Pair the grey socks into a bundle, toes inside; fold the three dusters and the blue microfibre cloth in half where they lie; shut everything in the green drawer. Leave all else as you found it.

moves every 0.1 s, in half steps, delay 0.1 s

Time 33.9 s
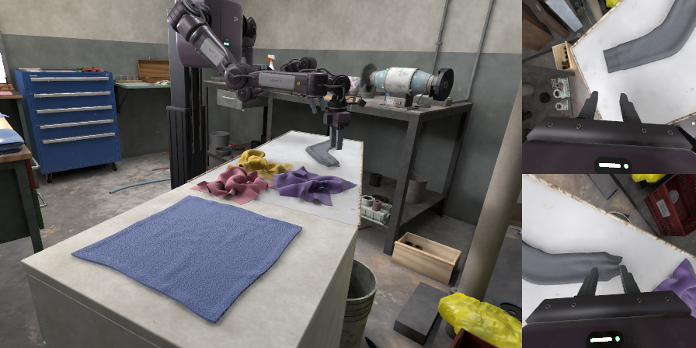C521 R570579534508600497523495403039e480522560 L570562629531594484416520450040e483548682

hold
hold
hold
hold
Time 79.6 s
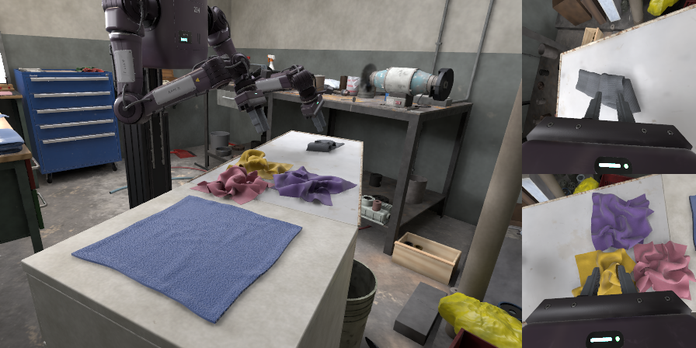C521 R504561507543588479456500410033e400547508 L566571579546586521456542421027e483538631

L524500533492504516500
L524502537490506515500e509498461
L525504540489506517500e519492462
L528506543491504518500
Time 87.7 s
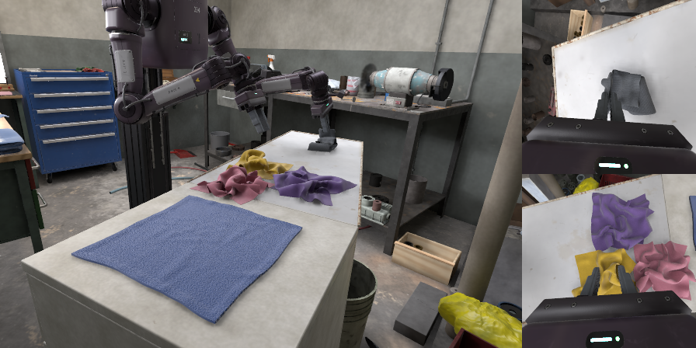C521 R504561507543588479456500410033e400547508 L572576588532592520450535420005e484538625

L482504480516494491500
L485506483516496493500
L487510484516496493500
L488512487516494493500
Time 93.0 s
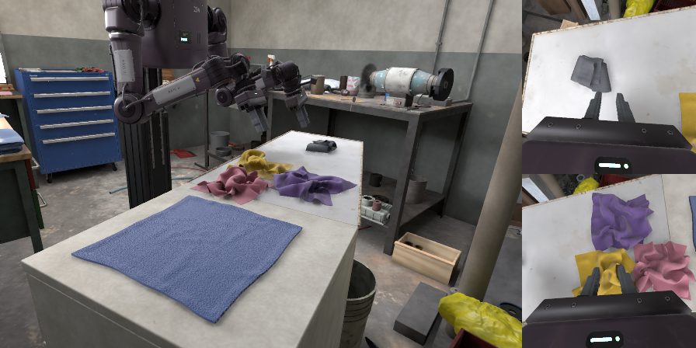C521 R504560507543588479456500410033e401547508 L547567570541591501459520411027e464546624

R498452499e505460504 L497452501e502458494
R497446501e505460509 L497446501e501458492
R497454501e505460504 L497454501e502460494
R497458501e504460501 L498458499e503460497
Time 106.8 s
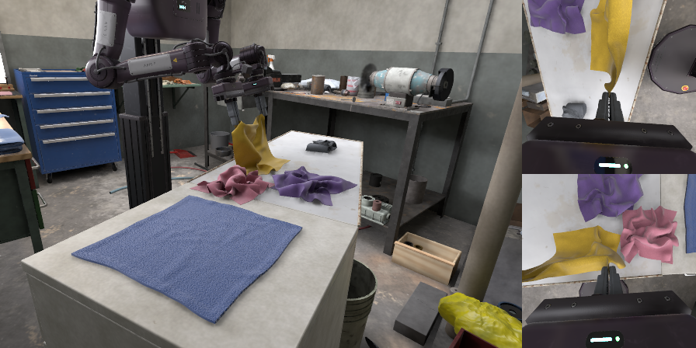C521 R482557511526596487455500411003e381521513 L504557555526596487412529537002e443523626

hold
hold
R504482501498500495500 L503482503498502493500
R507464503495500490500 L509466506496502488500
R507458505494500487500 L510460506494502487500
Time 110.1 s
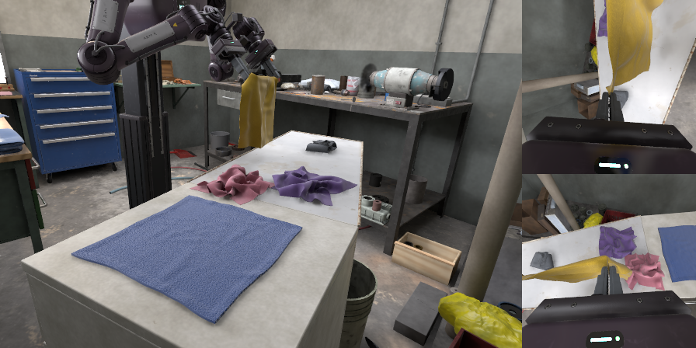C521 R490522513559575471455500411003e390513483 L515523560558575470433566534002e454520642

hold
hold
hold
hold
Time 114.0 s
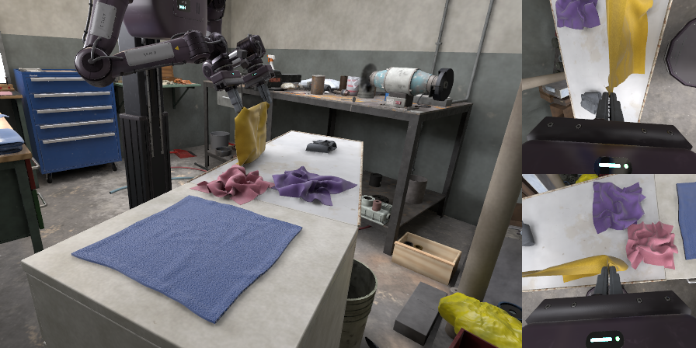C521 R485549517540590480455500411003e383517493 L510548565539590480420544540002e447520644

R535532482504500506500 L535532482503500508500
R535530482504502506500 L539530483504500506500
R535530482503502508500 L536530484504500506500
R534528483502500507500 L534528485503500508500
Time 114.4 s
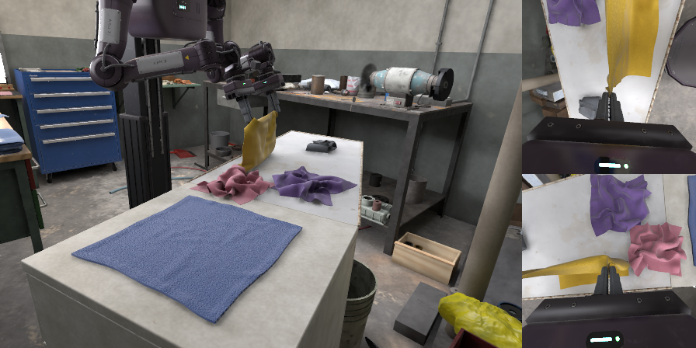C521 R494557512533593483454500411003e391521503 L519556560533593483417537542002e454522634

R532526485502500507500 L530526484502500507500
R528524483503500508500 L529524486504500506500
R527524485504500506500 L529524488504500506500
R529524488504500506500 L527522485503500508500
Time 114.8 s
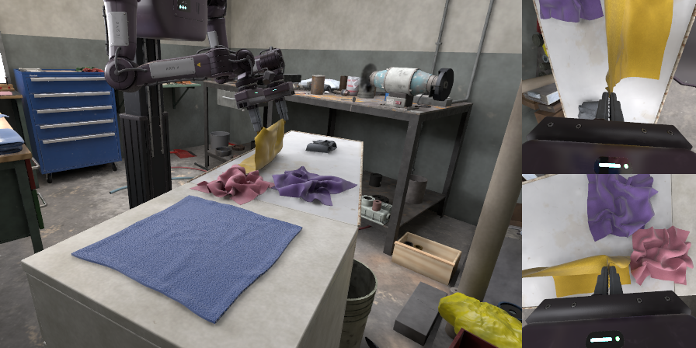C521 R501562509528595486455500411003e397522506 L525561557529595486416532543002e459522629

R529522488503500508500 L527522485503500508500
R527522487503500508500 L527522487503500508500
R524518488502500505500 L523518490502500505500
R514510492501500503500 L513508494501500503500
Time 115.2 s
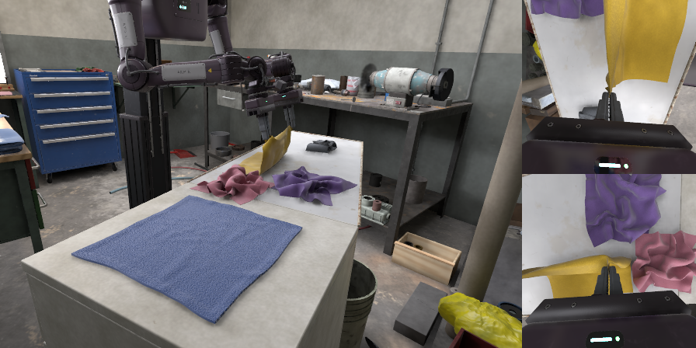C521 R507568506523597488455500411003e406522509 L532567553523597488414525544002e465521623

L503502499
hold
hold
L497498501
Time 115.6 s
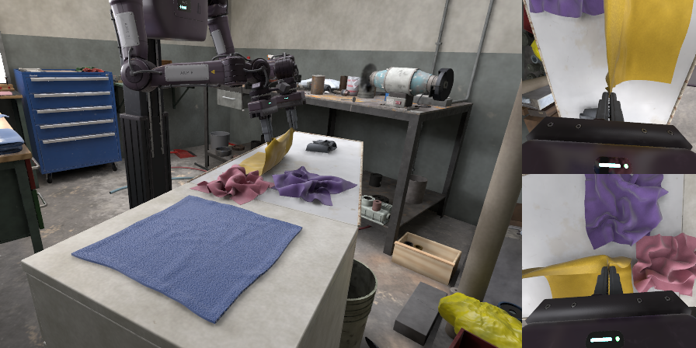C521 R508568506522597489455500411003e408522509 L533568553522597489414525544002e468521622

hold
hold
hold
R485498505501500503500 L485498505501500503500
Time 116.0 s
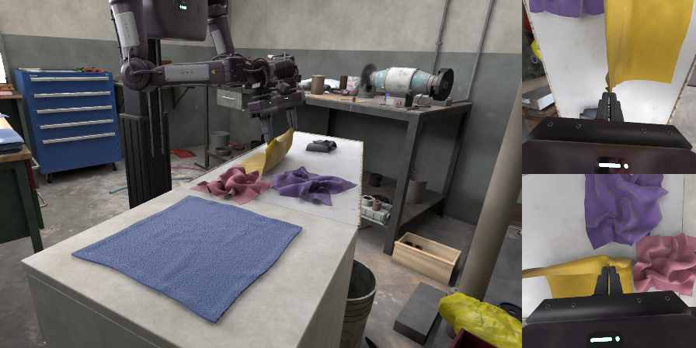C521 R509569505522597489455500411003e408522509 L533568553522597489414525544002e468521622

R472500511 L473500509
R467500513501500503500 L468504509503500503500
R465502512502500505500 L468506509503500503500
R467504513 L471506508502500505500
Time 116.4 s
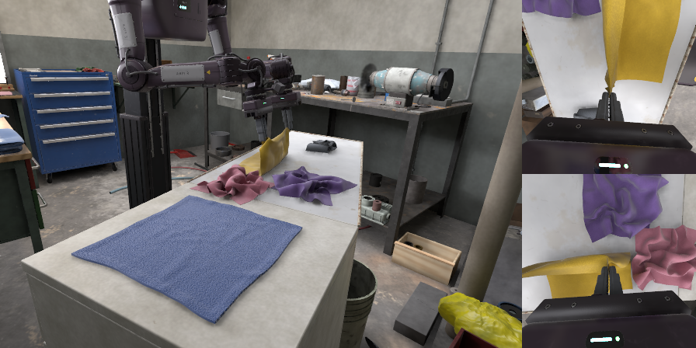C521 R503569508520597490455500411003e405522511 L528568554520598490413522544002e464522621

R469506514503502503500 L470510510502500505500
R468510511502502505500 L468512509502500505500
R467514513503500508500 L468516511504500506500
R467518513503500508500 L470520510503500508500
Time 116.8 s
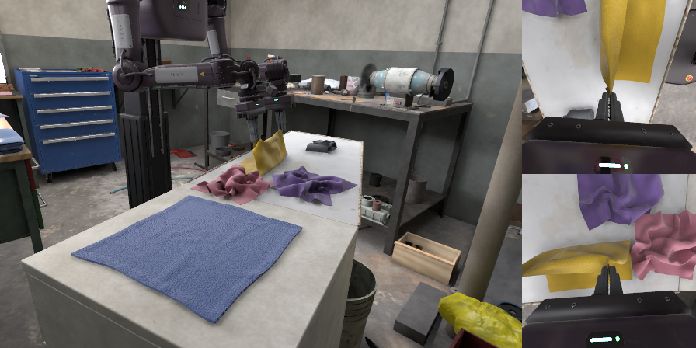C521 R496571510516598492454500411003e400523514 L522571556516598492412518545002e458523621

R467524513503500508500 L470526510503500508500
R468528511503500508500 L473526509503500508500
R470528510503500508500 L473528509505500509500
R475528509503500508500 L476528508503500508500
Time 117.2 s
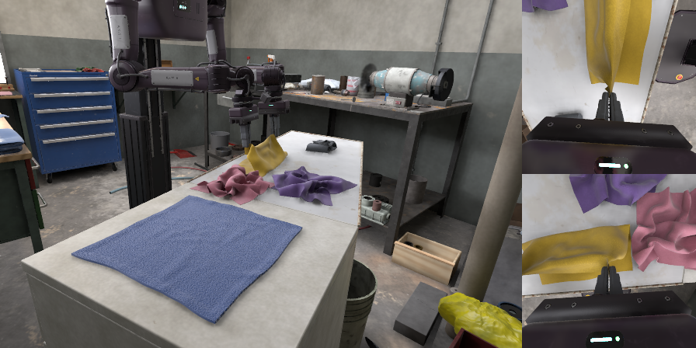C521 R489577513510599495455500411003e395523517 L515578559509599495411510545002e455523621

R475528509505500509500 L477526508503500508500
R477528510505500509500 L477526508503500508500
R479530509503500508500 L480528507503500508500
R480532507503500508500 L483530506503500508500
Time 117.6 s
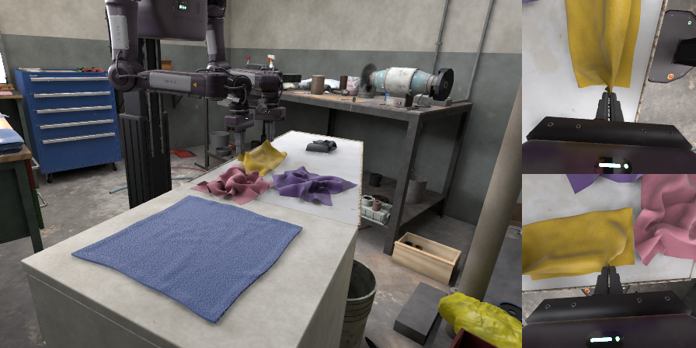C521 R485583515504600498455500411003e394524519 L511583560504600498411505545002e454523622

R483530506504500506500 L485526505503500508500
R490518505 L490514503
L496504500
hold
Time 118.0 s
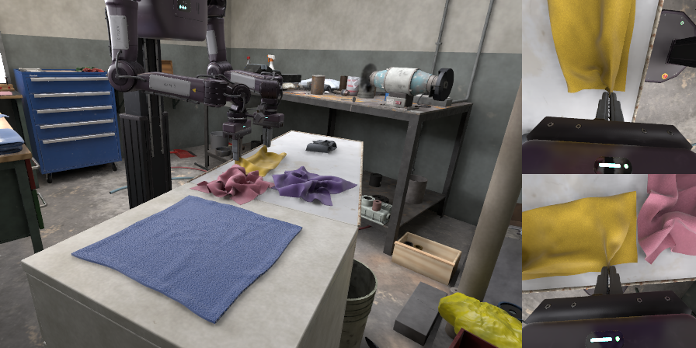C521 R482588516501600500455501411003e394524519 L509588561500600500411500545002e455523623

R497498501
hold
R502502505499500502500 L497502501
R506508507 L496508500
R506508507 L496510500
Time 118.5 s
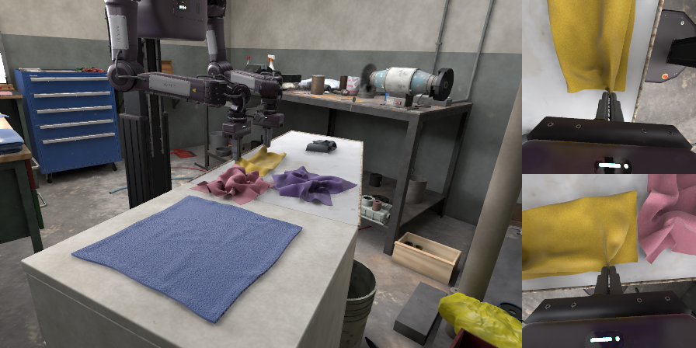C521 R482589517500600500455500411003e394524519 L508588561500600500411500545002e456523623

R504508506 L496510500
R502508505 L496508500
R501508503 L495508502
R500510500 L496508500
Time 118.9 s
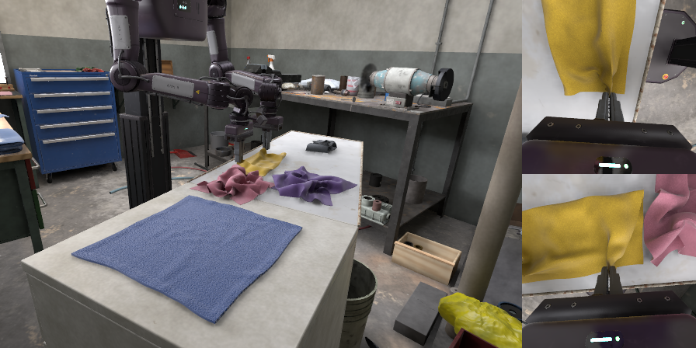C521 R484591518500600500455500411003e396523517 L508591561500600500411500545002e458523626

R499510497 L496510499
R498510495 L498510499
R498508495 L497508501
R497504497
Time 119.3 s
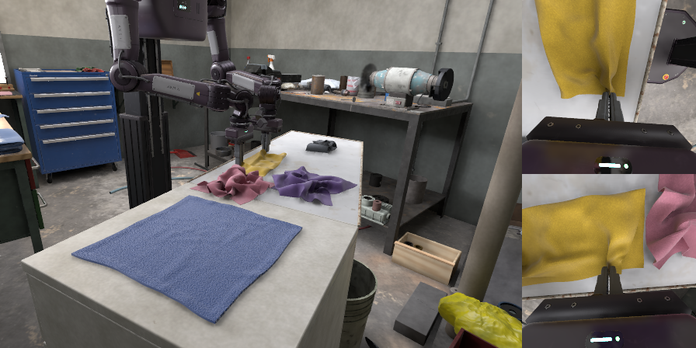C521 R484593517500600500455500411003e397523516 L507593561500600500411500545002e459522627

hold
hold
hold
R497500497500500500530 L498500499500500500522
R498500495
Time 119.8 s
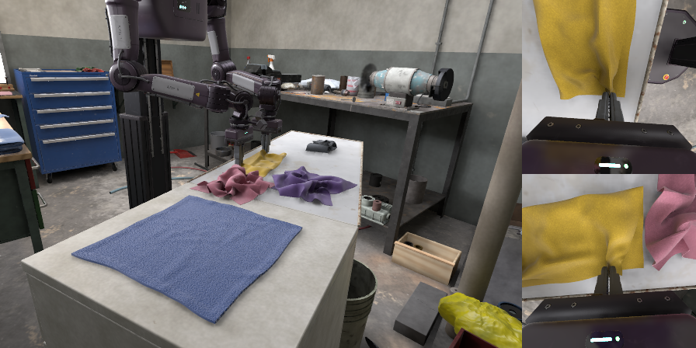C521 R484594517500600500455500411003e397523516 L507594561500600500411500545002e459522627

R495500491e504500491 L496500500
R494500489 L492500503
R492500486 L491498505
R492498488 L490498505
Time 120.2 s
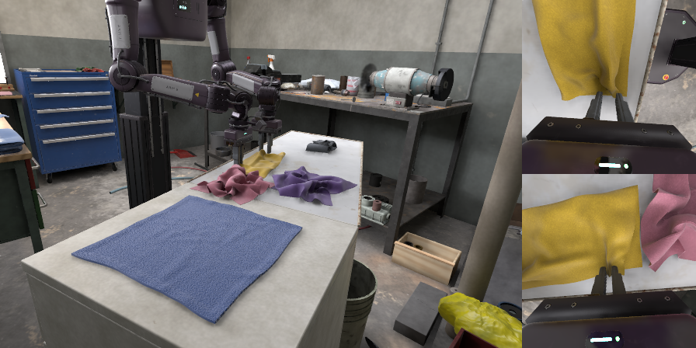C521 R483594515500600500455500411016e397523515 L507594561500600500411500545024e459522627

R494498489 L490500505
R497500492 L492500503
R497500497
L497498501
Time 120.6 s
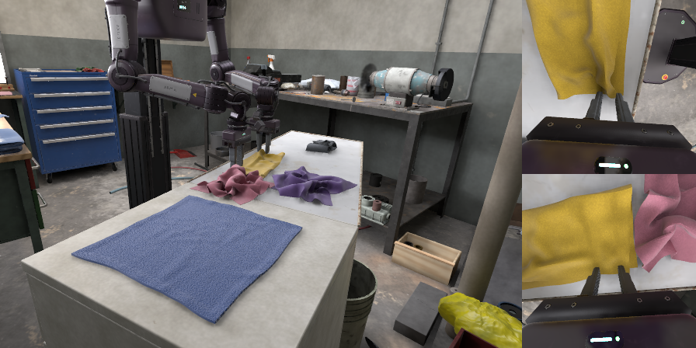C521 R482594513500600500455500411033e396523515 L505594562500600500411500545024e458522629

R498496499 L499494502
R497490501 L499490502
R497482501 L498482499
R497474501 L496474499
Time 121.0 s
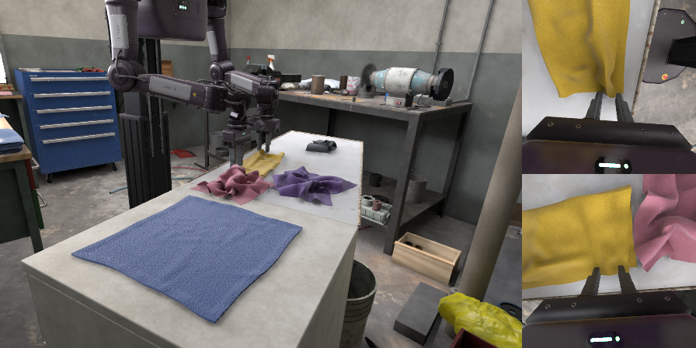C521 R482593512500600500455500411033e395523516 L505592562500600500411500545024e456523627

R496466499 L496466500
R494462498 L497460503
R496454500 L497452501
R496452500 L497452501
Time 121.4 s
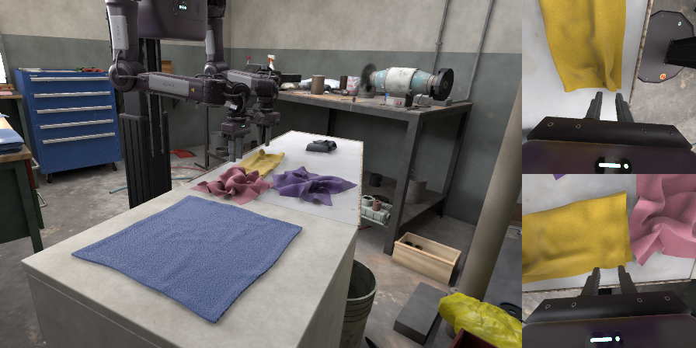C521 R481586512500600500455500411033e395524520 L505586562500600499411500545024e451524622

R496470500 L497470501
hold
L499500502
hold
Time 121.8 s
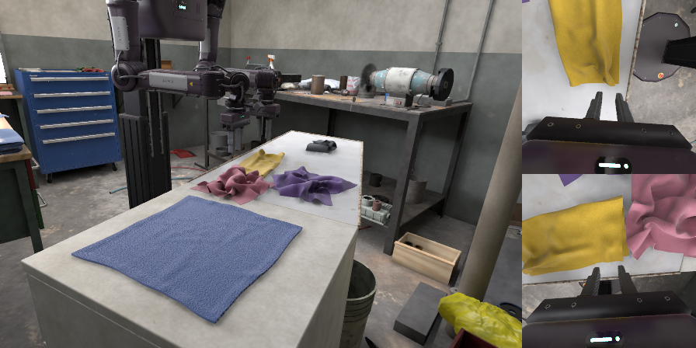C521 R481580512500600500455500411033e395524524 L505579562500600500411500545024e444523615

hold
L499496502501500498500
L506488500501500496500e502500512
L516480502500498494500e502500516
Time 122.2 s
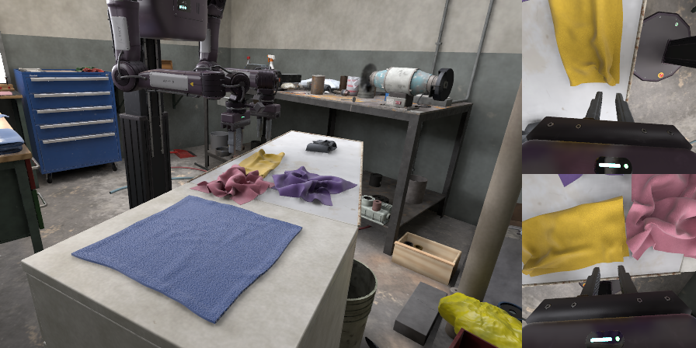C521 R481580512500600500455500411033e395524524 L505579563500600500411500545024e444523615

L525470503500498489500e504502517
L530460501501498486500e505502519
L529450498500498485500e506502524
L526442499498498484500e506500528
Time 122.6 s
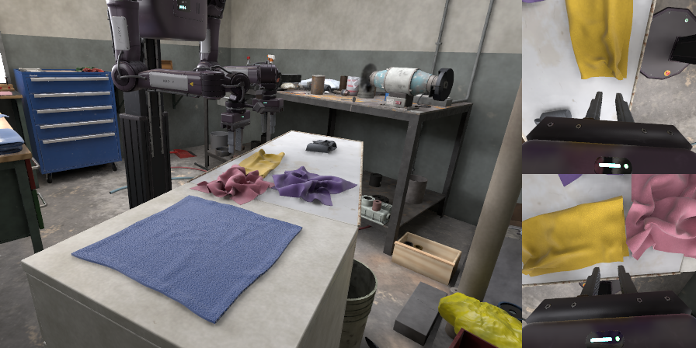C521 R481580512500600500455500411033e395524524 L510573563507600501410506544024e444524619

L522436500498500484500e507498531
L515432500495500485500e507498533
L508432497492500486500e507498533
L500436496491502490500e507498531
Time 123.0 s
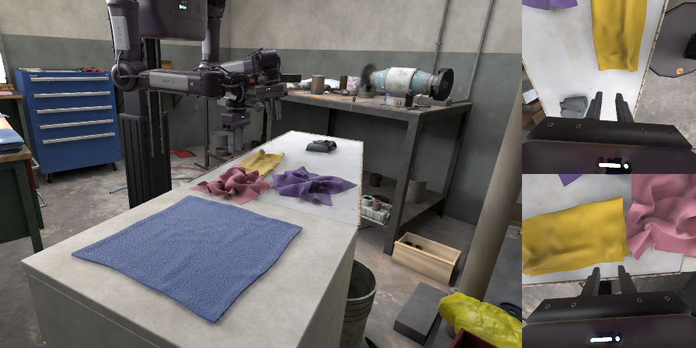C521 R481580512500600500455500411033e395523524 L515559562519598498412518543024e445523625

L493440497490502492500e506498528
L488448497492502493500e506498524
L486456497491502494500e505498519
L488466497493502497500e503498514
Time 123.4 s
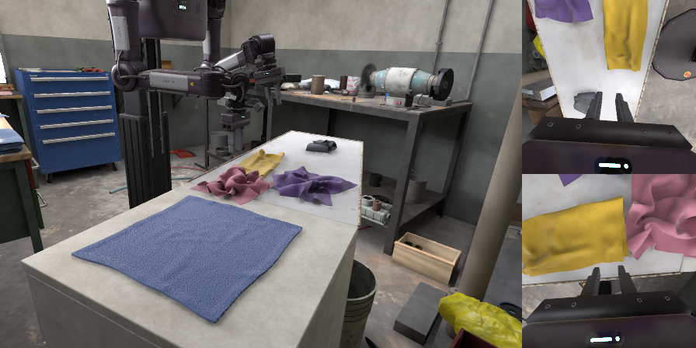C521 R481580512500600500455500411033e395523524 L515546561525596491414526543024e446523632

L490478498494502498500e503498508
L494490500e503500503
L497496501e503500499
hold
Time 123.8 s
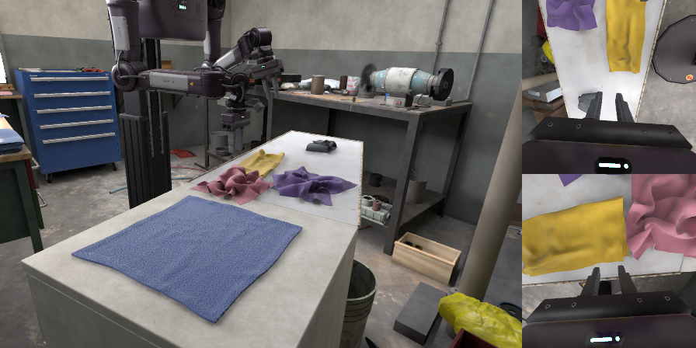C521 R481580512500600500455500411033e395524524 L513541561526596487415530543024e447523635

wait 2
R498498499
R499496497499496497500
R498492493498490495500
R498490488498484495500
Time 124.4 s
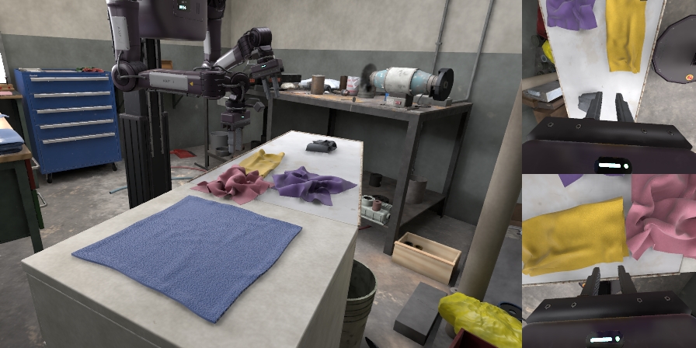C521 R481579512500600500456500410033e395523524 L513541561526596487415530543024e447522634

R499486487498478495500e490500494
R502482484496474494500e484500492
R501478481492468493500e483500489
R500474478490462492500e482500486
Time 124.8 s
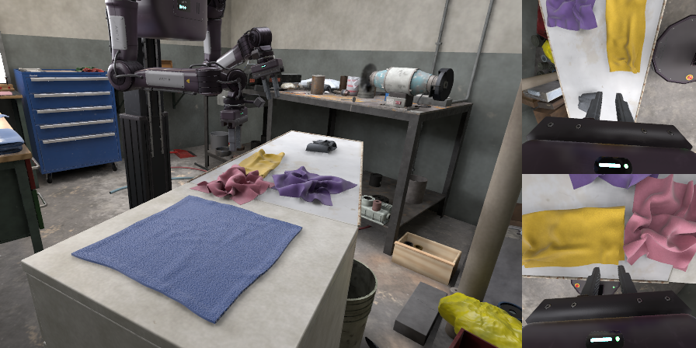C521 R481577509505600498471499404033e392523523 L513541561526596487415530543024e447522635

R501470477491458490500e480498486
R501468477489456489500e477496487
R501464477487454490500e477496482
R501460477484450492500e477496482
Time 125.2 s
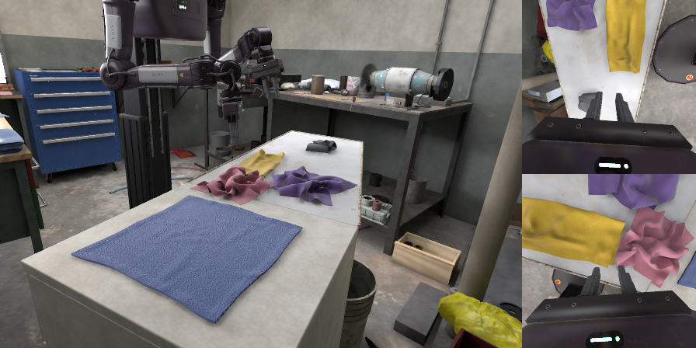C521 R482570503513599493501493400033e387523520 L513541561526596487415530543024e447522634

R500458478482450491500e476496484
R499458480482450491500e475496482
R498456482480450492500e474494483
R498456484479452494500e479494483
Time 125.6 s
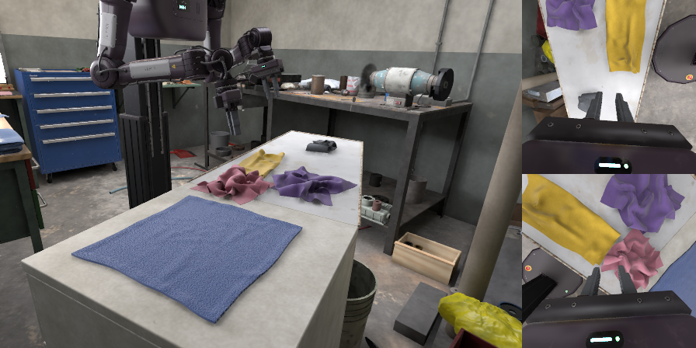C521 R482561499523596488537479409033e381522517 L513541561526596487415530543024e447522634

R498456484479454494500e478494485
R498458488481456495500e479494488
R497460490481460495500e482492486
R496466494481466495500
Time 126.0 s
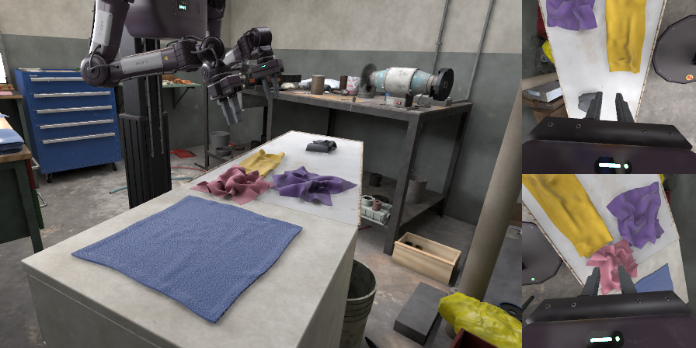C521 R482552495533593483564465432033e376521514 L513541561526596487415530543024e447523634

R496470494484472498500
R497474497487476499500
R497480497490482498500
R498486499493488497500
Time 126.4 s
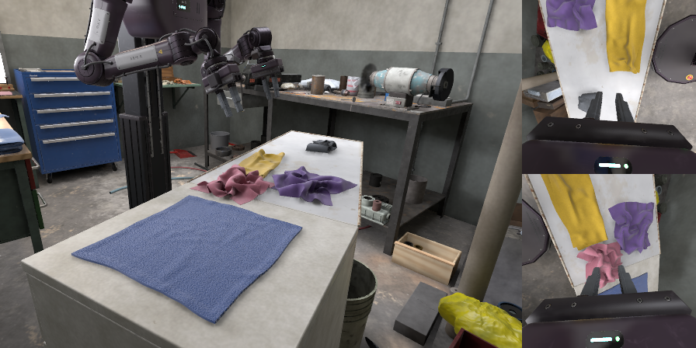C521 R481545494539590480577456453033e373519513 L513541561526596487415530543024e447522634

R497492501496494499500e495498490
hold
hold
hold
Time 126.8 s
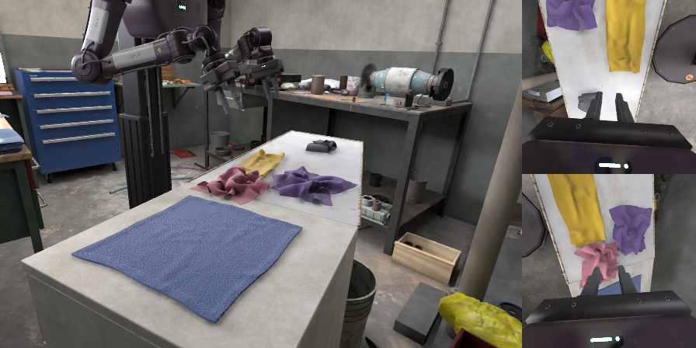C521 R481544493541589479579454459033e371519512 L513541561526596487415530543024e447523634

hold
B500496500
B500489500
B500481500
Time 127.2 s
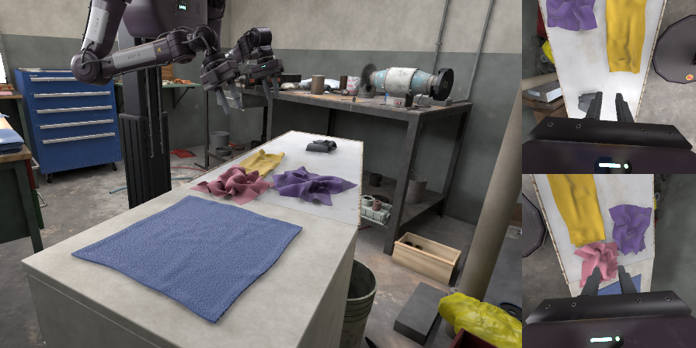C521 R481543493541589479579454459033e371519511 L513541560526596486415530543024e446523634

B501474500
B501468500
B501462500
B501457500
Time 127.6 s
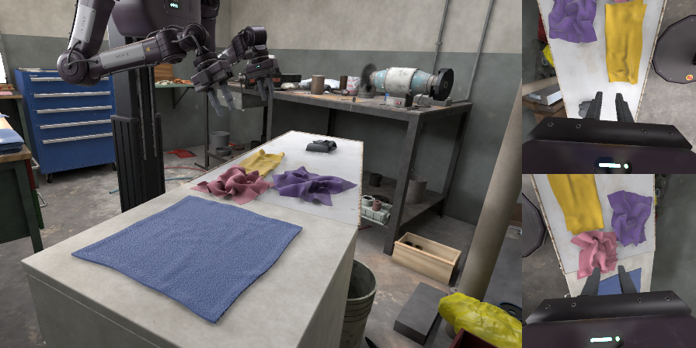C521 R476544481541589479579454459033e367519502 L507541549526596487415530543024e442523624

B501452500
B500447500
B501443500
B501440500
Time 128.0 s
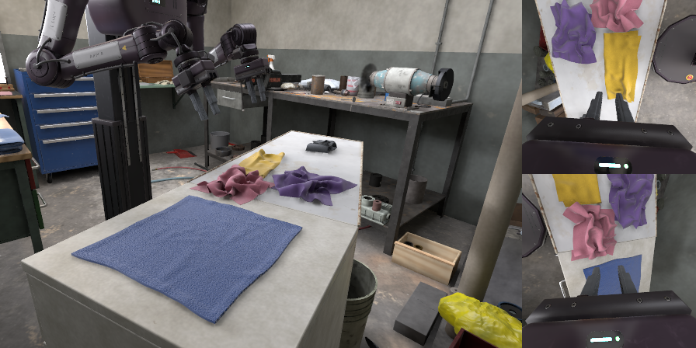C521 R466543462541589479579454459033e358519482 L498541529526596486415530543024e433523605

B501438500
B501437500
B501436500
B501436500
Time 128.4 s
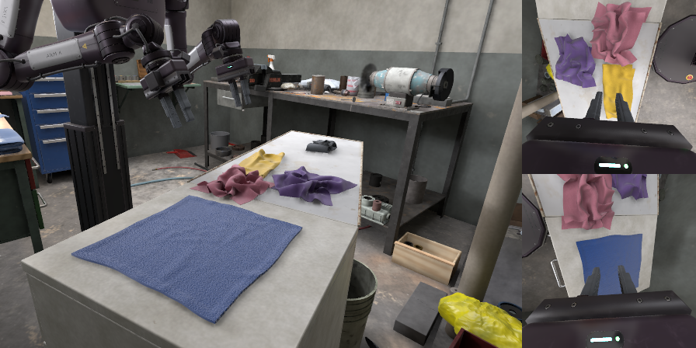C521 R454544436541589479579454459033e346519458 L485541504526596487415530543024e421523581

B501437500
B501439500
B501441500
B501443500
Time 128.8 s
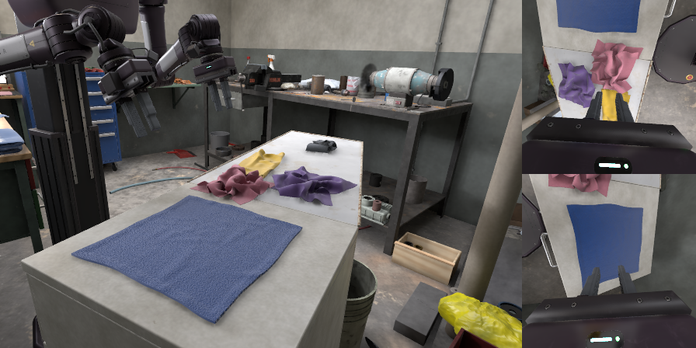C521 R442544411541589479579454459033e334519432 L473541479526596487415530543024e409523555

B501447500
B501452500
B501458500
B501463500
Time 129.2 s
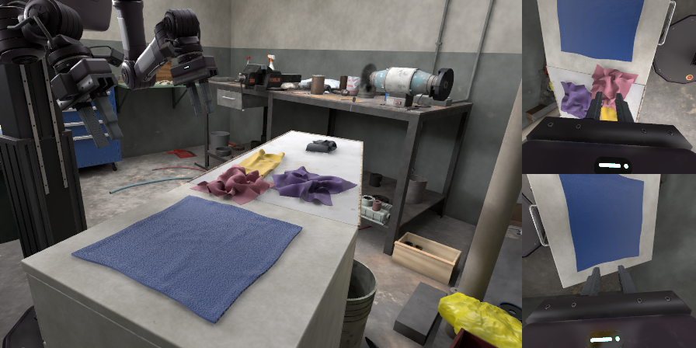C521 R432544390541589480579454459033e323519411 L463541458527596487415530543024e399523534

B501469500
B500475500
B500482500
B500489500
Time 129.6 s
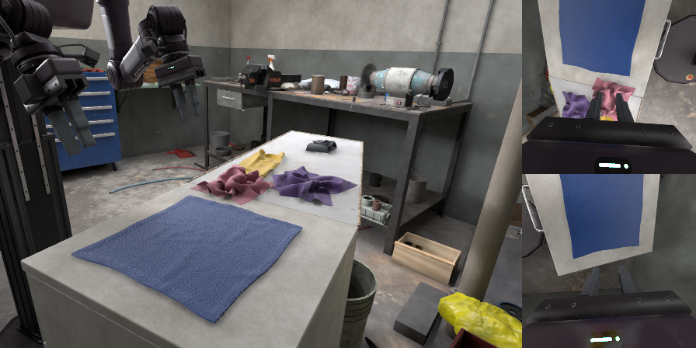C521 R427544379541589479579454459033e317519398 L458541446526596487415530543024e392523521

B500495500
hold
hold
hold
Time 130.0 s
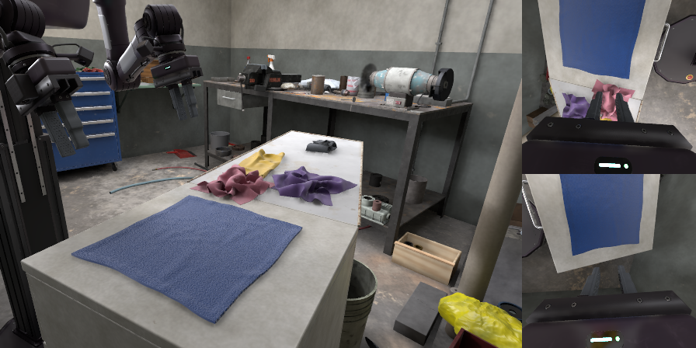C521 R426543377541589479579454459033e316519395 L457541445526596487415530543024e391523518

hold
hold
R497502501 L497502501
R499512502e502514501 L497512501e501512498
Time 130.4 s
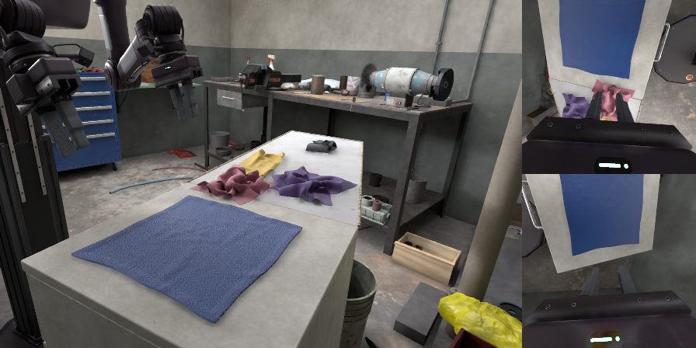C521 R426544377541589479579454459033e316519396 L457541445526596487415530543024e391523518

R499524502e504530501 L499524502e501528496
R499536502e504540501 L499536502e501540496
R499546502e500542500 L500546500e500542500
R498552499e498540499 L497552501e499540504
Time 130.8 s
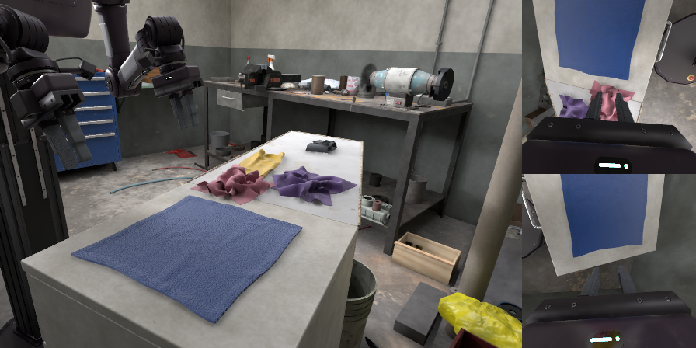C521 R426550378541589479579454459033e316524395 L457548445526596487415530543024e391528518

R497546501e498540499 L497546501e499540502
R497538501e502540501 L497540501e501540498
R497536501e502540501 L497538501e501540498
R499538502e502540501 L497538501e501540498
